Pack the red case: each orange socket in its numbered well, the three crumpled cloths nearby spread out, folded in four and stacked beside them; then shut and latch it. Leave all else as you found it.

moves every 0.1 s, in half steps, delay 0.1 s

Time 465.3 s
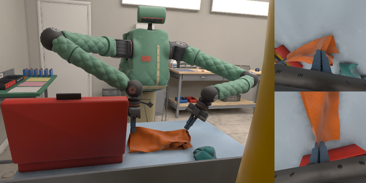C513 R499609491502600491525490404003e388499528 L569608506449585489573537443002e691549596

R493530538492496499500e483554509 L493532539498502502500
R493528536492498499500e487544507 L495528536496504502500
R495522534490498497500e494528503 L495522532496504502500
R495522534490496497500e487538511 L493522532498504502500
R493518530488496499500e483550515 L493516530498504504500
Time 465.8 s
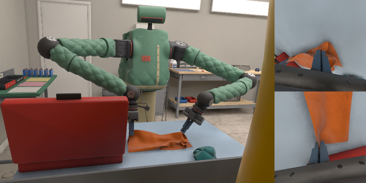C513 R497617500504598483527482405003e382510532 L567616515447584489571536439002e693554602

R494516528488498499500e489542511 L494516528498504504500
R494514526490498499500e489538511 L496516528498504502500
R496514526490496497500e487542515 L496516528498504502500
R496510522490496497500e491536513 L496510522498502500500
R496506520490498499500 L498506518498502500500
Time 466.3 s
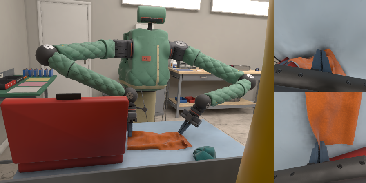C513 R496621506506597475529474408003e377520537 L566621522445583489568536437002e694556605

R499506514492498499500e498520504 L499504514
R499504508e502520502 L499502508498502500500
Re504516500
L500498502
hold
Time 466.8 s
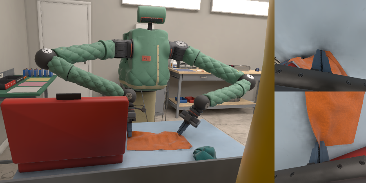C513 R495622508507595470530470410003e375523538 L566622523446583488568535435002e694556606

hold
R502498504
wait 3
R500498502500500502511 L500498502500500500512
hold
hold
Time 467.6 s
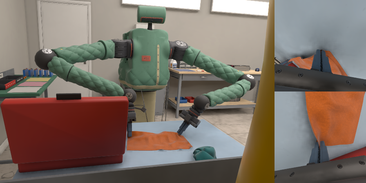C513 R495622509506595470530470410003e375523538 L565622523446583488568535435002e694556606

hold
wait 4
R502496504 L502498504
R499494506 L506496505
R499492508 L509494507
R499488510498500498500 L511490507
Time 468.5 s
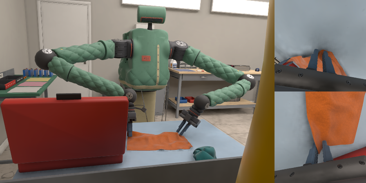C513 R495622509506595470530470410014e375523538 L566621524446583488568535435014e695556607

R499486514 L513488509
R497484516 L515488509
R497484516 L517486510
R497482516500498500500 L517484510
R499476514500496500500 L515478509
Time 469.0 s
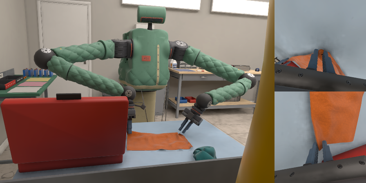C513 R494618512507595470530469410014e373522541 L570618526446583488568535435014e698553611

R499470512500494500500e498484500 L513470509
R499464510500490500500e496480502 L513460507
R499460510500488500500e490478505 L514454505
R499460510500488500500e496480504 L512456505
R501464508500488500500 L509462507
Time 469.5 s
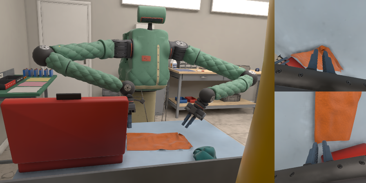C513 R494610515510595470538469413014e369517543 L574609527446583488568535435014e701548613

R501476506500492500500 L508472505
R500484504500496500500 L504482502
R500490502 L502490502
hold
R500498502
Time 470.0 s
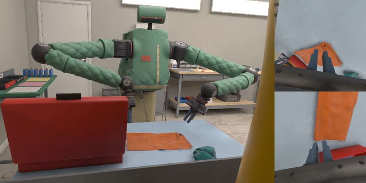C513 R494605516511595471542469415014e368515544 L575604528446583488568535435014e702546614

hold
hold
R500496502500498500527 L498496502502496500527
R500496500502496500500 L496494502504490498500
R502496496502494500500 L494492501508484497500
R503496494502494500500 L492490501512476495500
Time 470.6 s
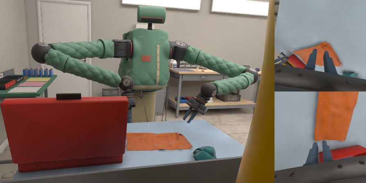C513 R494605515512595472544470416037e368515544 L574604528447584488572537441041e701546613

R501496494502492502500 L490490501515472493500
R501494492502490502500 L490490501517468493500
R503494492502490500500 L490488501517468493500
R503494492502490500500 L488486503515468493500
R503494492502490502500 L488486503517468493500
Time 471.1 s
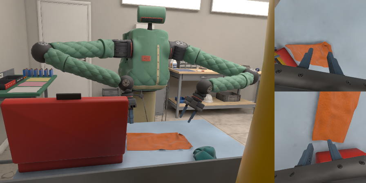C513 R494605513513596475551472419041e368514544 L572601527455589487586539467041e699546607

R503494492502490502500 L490488503517468493500e483496466
R503494492502490500500 L490488503517468493500e481496464
R503496492502490500500 L490488503517468493500e481498466
R503496492502490502500 L490488503517468493500
R503494492502488502500 L488486503517468493500
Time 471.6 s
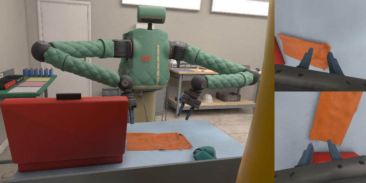C513 R495604510514597478559474423041e369512543 L569599528465593489593536501041e695545600

R503494494502488502500 L490488503517466493500
R503494492502490500500e511490489 L490488503515468493500
R503494492502490500500 L488488503515468493500
R503494492502488502500 L486490503513468493500
R503496490504488502500 L482492502510466495500
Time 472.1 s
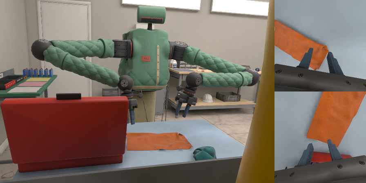C513 R495603507515597482567477430041e370510542 L565596528473596493590527535041e689545591

R503498488504486502500 L482494500510464497500
R503498488504486502500 L482494498508464497500
R505496488504486502500 L480496498508464495500
R503496488502484502500 L480496500508464495500
R503498488502484502500 L480496500506464497500
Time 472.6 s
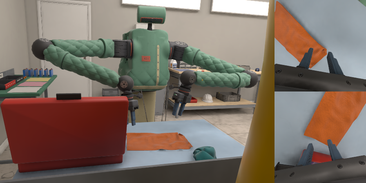C513 R496603503515598488577481440041e372509540 L559595527481598494571518568041e683547584

R503498490504486502500 L480496500506464497500e476504474
R503498490504486502500 L482496500506466497500
R503498488504484502500 L480496500507464495500
R503498488504484502500 L478496500508464495500
R503498488504486502500 L480496498508464497500
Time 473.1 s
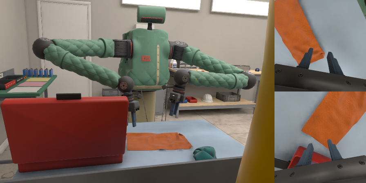C513 R496603500515599493585484450041e374508538 L554595526486599495548511587041e676549577

R503498488502486500500 L482496500506464497500
R503498488502486500500e518496483 L480496500506464497500
R503498490504486502500 L480496500506466497500
R503496494502490502500 L488496501504480498500
hold
